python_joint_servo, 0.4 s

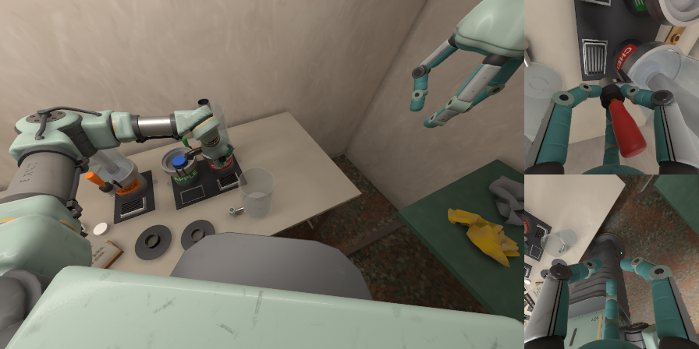R joints 126 50 -86 109 -113 142 -25, 383 -252 1353, 0 0 -100, -82 -58 0, 32, tips 0 -24 147, 21 12 146, -21 12 146. L joints 82 43 -97 108 -145 90 109, 541 213 1005, 32 3 -95, 39 91 16, 30, tips 0 23 146, 19 -13 146, -19 -11 146. Torso joints 501. Base. Camera 99 7 1527, 58 6 -81, 10 -100 0
right.servo_j([2.193, 0.865, -1.506, 1.897, -1.964, 2.486, -0.439])
right.gripper.move(0.032)
right.move_thumb(0.000, -0.024, 0.147)
right.move_index(0.021, 0.012, 0.146)
right.move_middle(-0.021, 0.012, 0.146)
left.servo_j([1.429, 0.750, -1.684, 1.888, -2.524, 1.567, 1.903])
left.gripper.move(0.030)
left.move_thumb(0.000, 0.023, 0.146)
left.move_index(0.019, -0.013, 0.146)
left.move_middle(-0.019, -0.011, 0.146)
torso.move(0.501)
base.move(0.000, 0.000, 0.000)

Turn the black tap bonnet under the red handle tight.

right.servo_j([2.191, 0.865, -1.505, 1.899, -1.965, 2.484, -0.437])
right.move_index(0.021, 0.012, 0.147)
right.move_middle(-0.020, 0.013, 0.146)
left.servo_j([1.440, 0.799, -1.701, 1.888, -2.433, 1.424, 1.660])
left.gripper.move(0.015)
left.move_thumb(0.000, 0.011, 0.141)
left.move_index(0.005, -0.002, 0.139)
left.move_middle(-0.004, -0.003, 0.138)
